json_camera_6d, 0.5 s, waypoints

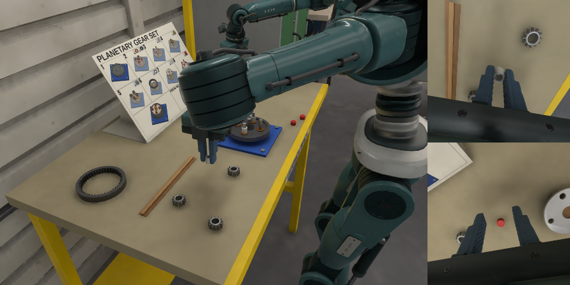R 68 -273 1245, -6 77 63, 69 -43 58, 40. L -13 37 825, 4 83 55, 90 21 -39, 15. Base. Camera 563, -4 -83 -55
{"right": {"position": [0.068, -0.273, 1.245], "rotation": [-0.723, -0.470, 0.506, 0.688, -0.429, 0.585], "gripper": 0.040}, "left": {"position": [-0.013, 0.037, 0.825], "rotation": [0.436, -0.511, 0.741, 0.899, 0.208, -0.385], "gripper": 0.015}, "base": [0.000, 0.000, 0.000]}

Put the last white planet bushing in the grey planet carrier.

{"right": {"position": [0.059, -0.356, 1.401], "rotation": [-0.655, -0.558, 0.509, 0.749, -0.390, 0.536], "gripper": 0.040}, "left": {"position": [0.106, -0.068, 0.932], "rotation": [0.436, -0.510, 0.742, 0.899, 0.207, -0.386], "gripper": 0.008}, "base": [0.000, 0.000, 0.000]}
